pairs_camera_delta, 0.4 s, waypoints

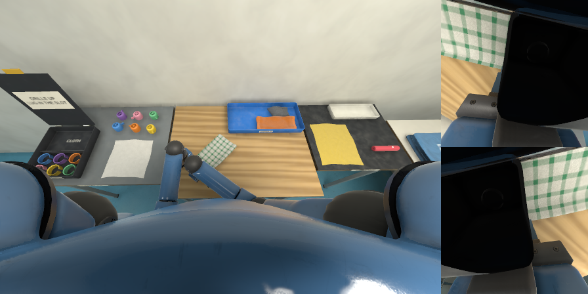R -101 160 823, 5 40 92, 64 -72 27, 31. L -187 96 856, 6 39 92, -64 72 -27, 31. Base. Head 0 63. Camera 1627, 0 -45 -89

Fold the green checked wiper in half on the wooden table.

R: position x=+1 y=+12 z=+27 rotation rx=+0.2 ry=-0.1 rz=+0.0 | L: position x=+3 y=+13 z=+26 | head pan=-0.1 tilt=-0.1
